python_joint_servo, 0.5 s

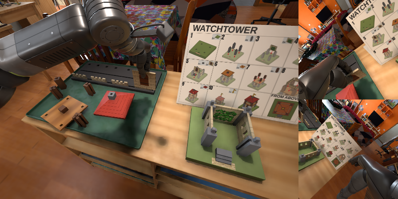R joints 150 81 -78 100 -79 104 -169, 429 -431 307, 0 0 -100, 98 22 0, 96, tips 15 -12 123, 21 106 124, 4 106 125, -13 107 122, -28 104 102. L joints 120 37 -79 105 70 -86 60, 596 108 163, 2 0 -100, -99 12 -2, 1, tips 15 -38 124, 24 -53 126, 7 -54 125, -10 -42 56, -22 -42 51. Torso joints 88. Base. Camera 250 15 420, 65 16 -74, 17 -98 -6
right.servo_j([2.619, 1.418, -1.356, 1.742, -1.379, 1.810, -2.953])
right.gripper.move(0.096)
right.move_thumb(0.015, -0.012, 0.123)
right.move_index(0.021, 0.106, 0.124)
right.move_middle(0.004, 0.106, 0.125)
right.move_ring(-0.013, 0.107, 0.122)
right.move_little(-0.028, 0.104, 0.102)
left.servo_j([2.097, 0.646, -1.373, 1.828, 1.214, -1.503, 1.048])
left.gripper.move(0.001)
left.move_thumb(0.015, -0.038, 0.124)
left.move_index(0.024, -0.053, 0.126)
left.move_middle(0.007, -0.054, 0.125)
left.move_ring(-0.010, -0.042, 0.056)
left.move_little(-0.022, -0.042, 0.051)
torso.move(0.088)
base.move(0.000, 0.000, 0.000)

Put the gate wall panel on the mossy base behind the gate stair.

right.servo_j([2.621, 1.416, -1.354, 1.741, -1.379, 1.812, -2.951])
left.servo_j([2.190, 0.382, -1.369, 1.887, 1.251, -1.647, 1.354])
left.gripper.move(0.000)
left.move_thumb(0.017, -0.056, 0.117)
left.move_index(0.021, -0.043, 0.122)
left.move_middle(0.005, -0.046, 0.122)
left.move_ring(-0.011, -0.042, 0.056)
